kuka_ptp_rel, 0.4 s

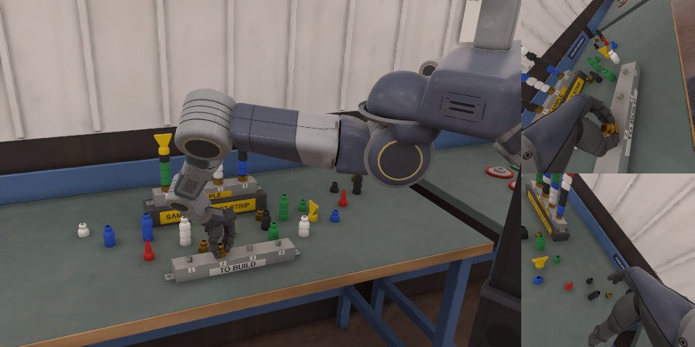R joints 94 60 -64 111 65 -86 2, 407 -417 1107, 0 0 -100, 100 0 0, 96, tips 15 -12 123, 24 105 124, 6 106 125, -10 40 66, -21 39 60. L joints 35 92 -140 68 -6 37 78, 516 183 907, 1 -2 -100, -21 98 -2, 20, tips 18 -27 124, 23 -62 124, 6 -63 124, -9 -41 57, -21 -41 52. Torso joints 685. Base. Camera -220 866 1555, 61 -68 -40, -74 -67 2

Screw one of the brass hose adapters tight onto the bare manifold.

R: PTP_REL {A1 0.04, A2 -0.31, A3 0.08, A4 0.10, A5 -0.21, A6 -0.11, A7 -0.14}
L: PTP_REL {A1 -12.65, A2 -10.66, A3 12.87, A4 -28.89, A5 -23.79, A6 40.90, A7 -24.95}
L: GRIP(5.3)
L: SET_thumb({thumb_x -1.6, thumb_y -0.9, thumb_z 0.0})
L: SET_ring({ring_x -0.4, ring_y -0.9, ring_z -1.2})
L: SET_little({little_x -0.2, little_y -0.9, little_z -0.7})
SET_torso({t1 0.9})
